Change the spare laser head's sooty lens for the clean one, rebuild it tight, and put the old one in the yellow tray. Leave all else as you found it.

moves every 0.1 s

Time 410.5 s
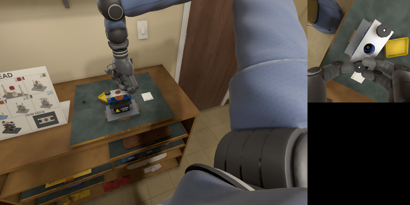C545 R468604375500600500433500574015t500479658i515517659m485517660e572493385

R500498498500513500500
hold
hold
R500498498500499500500i500496498m500497499e502495498
R500498498500498500500t500502499i500498500m500499500e501491496
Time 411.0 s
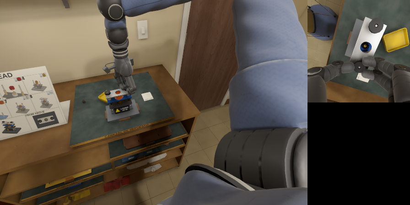C545 R468604375500600500442500581015t500479658i515517660m485517660e573493385

Rt500499500i500501500m500501500e500491495
R500498499501495500500t500498500i500502500m500502500e500491495
R500499499501479500500t500497500i500503500m500503500
R500499499500462500500t500496500i500504500m500504500e502497498
R500499499500454500500
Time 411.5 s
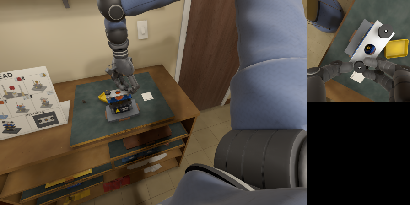C545 R468604375500600500420499559022t500476658i515520660m485521660e572488382

R499498499500452500500m500503500e501496498
R499498499500451500500i500502500
R500498499500452500500t500501500i500502500e501497498
R500499499500452500500t500501500m500501500
R500499499500452500500e499496498
